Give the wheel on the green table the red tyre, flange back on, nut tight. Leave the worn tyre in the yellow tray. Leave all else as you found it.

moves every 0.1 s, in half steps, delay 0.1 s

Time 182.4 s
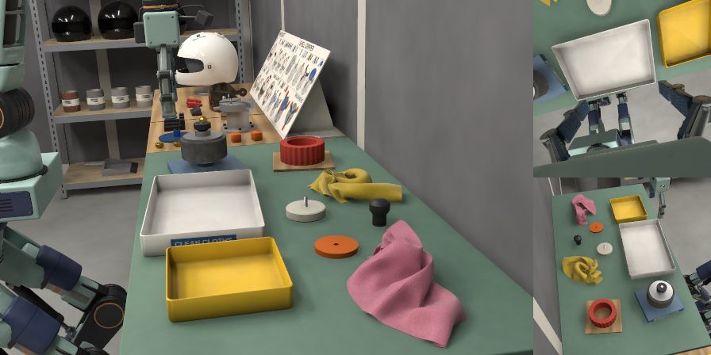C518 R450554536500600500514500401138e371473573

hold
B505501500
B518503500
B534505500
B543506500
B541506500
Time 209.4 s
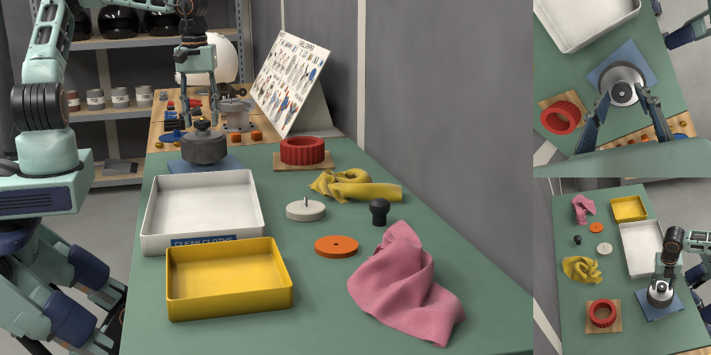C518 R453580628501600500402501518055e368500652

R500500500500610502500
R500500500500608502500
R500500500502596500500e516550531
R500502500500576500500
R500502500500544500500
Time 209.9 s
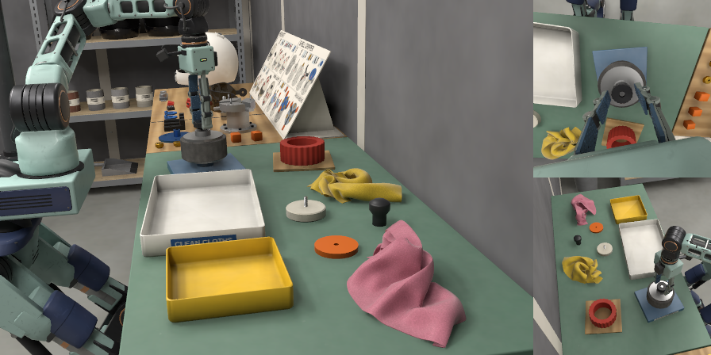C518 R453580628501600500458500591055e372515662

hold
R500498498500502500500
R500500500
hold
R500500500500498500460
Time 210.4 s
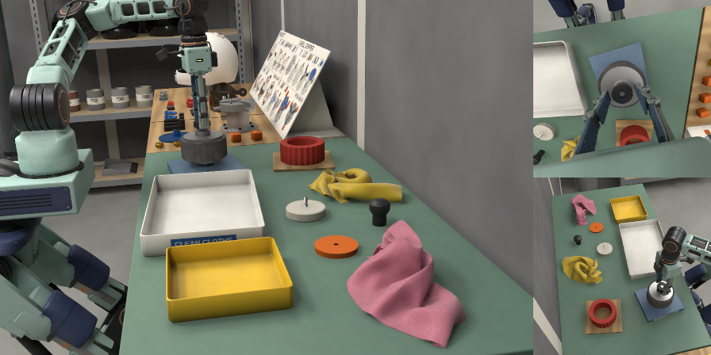C518 R453580628500600500470500595055e373519664

R500500500500486500460
R500500500500468500460
R500500500500436500460
R500500500500406500490e488454473
R500500500500392500490
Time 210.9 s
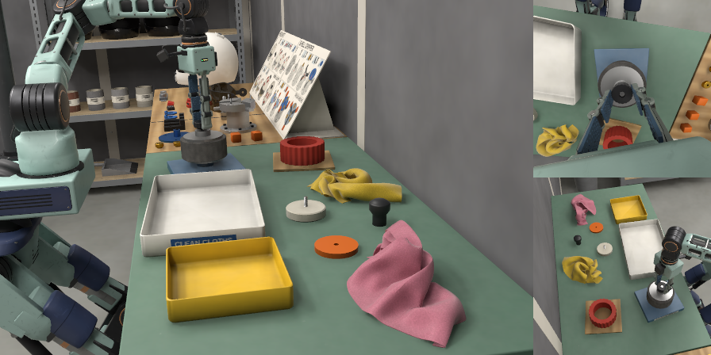C518 R453580628500600500439500579042e371514662

R500500500498390500490
R500500500498388500500e489442455
R500500500500388500500
R500500500500390500500e493444448
R498500500500388500500
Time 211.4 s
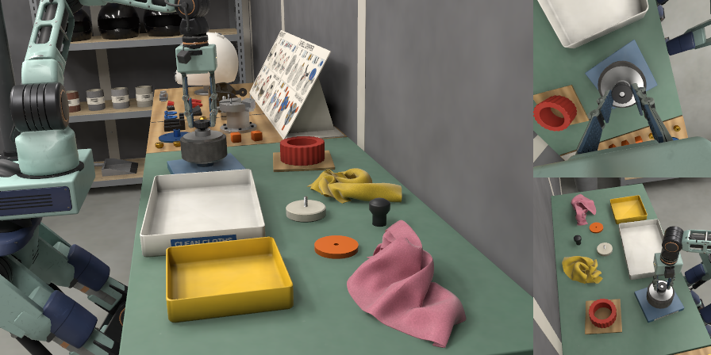C518 R453580628500600500401500487042e369499650

R498500500500390500500
R498500500502390500500e500450436
R498500500502388500500
R498500500500388500500
R498500500500388500500
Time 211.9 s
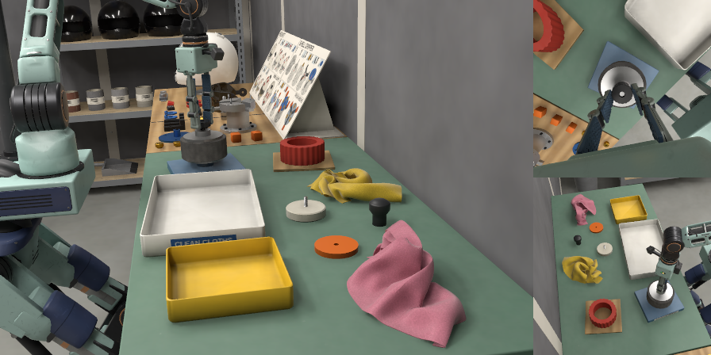C518 R453580628500600500461500408042e369485634

R498500500502390500500
R498500500502388502500
R498500500500388502500
R498500500500390500500
R498500500500390500500
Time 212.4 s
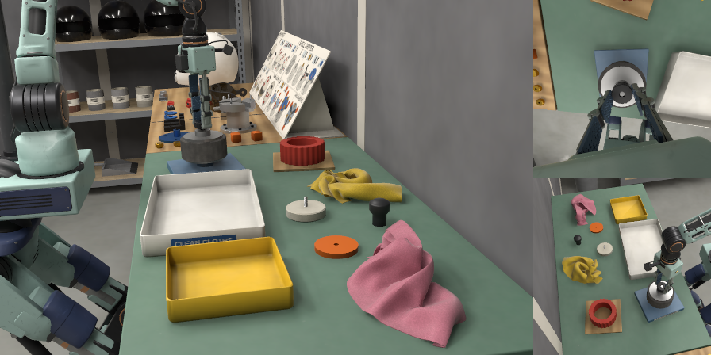C518 R453580628501600500561500421042e373475614

R498500500500390500500
R498500500500388500500
R498500500500390500500
R498500500500390500500
R498498500500390500500
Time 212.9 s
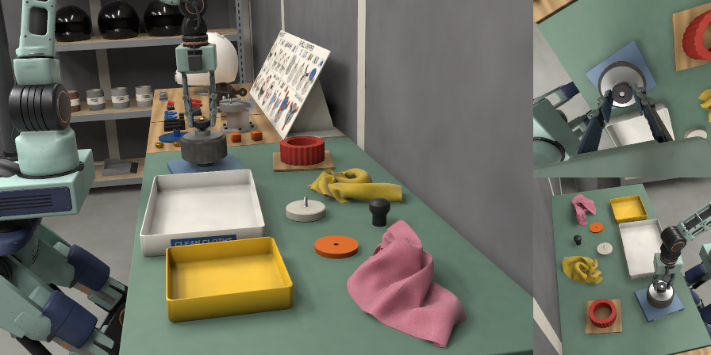C518 R454579628500600500599500512042e377473604

R498498500500390500500
R498498500500404500500e507496484
R498498500500422500500
R498498500500456500500
hold
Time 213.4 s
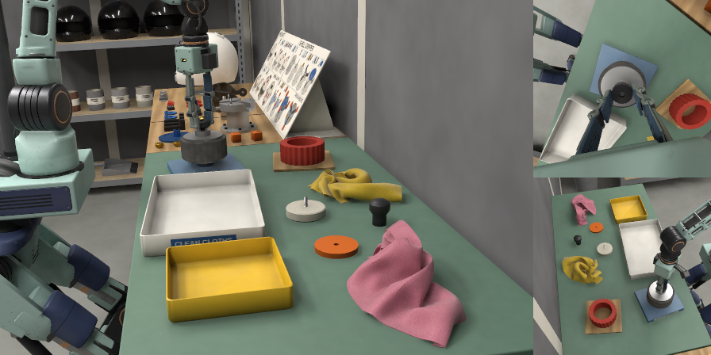C518 R454579628500600500555500583041e379472600

hold
hold
R500500500500500500500
hold
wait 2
R498500500500516500513
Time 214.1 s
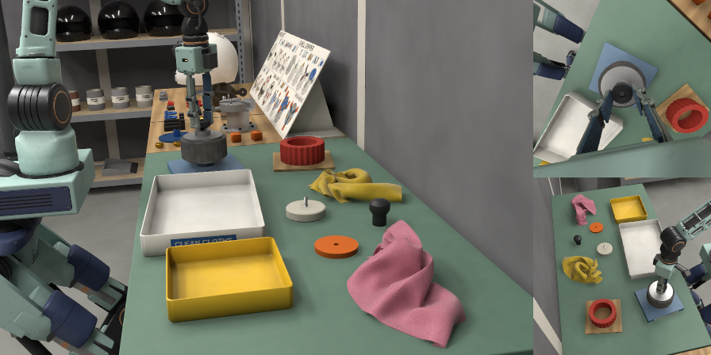C518 R454579628500600500553500585041e379472601

R498500500500534500500
R498500500500566500500
R500500500500596500500
R500500500500610500500e494502508
R500500500500612500500
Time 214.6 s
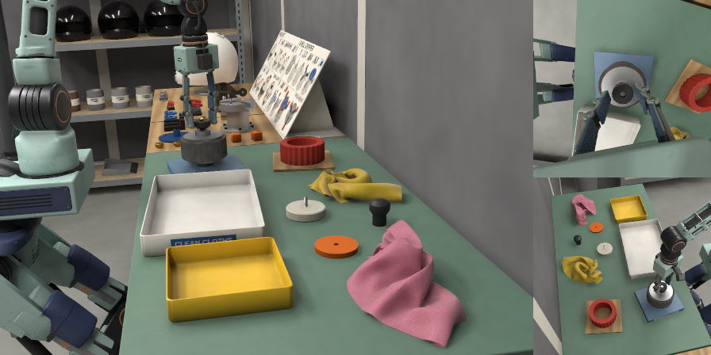C518 R453579628500600500585500552055e378472602

R500500498500612500500
R500500500500612500500e491504525
R500500500500612500500
R500500500500612502500
R500502500500612502500e485514547
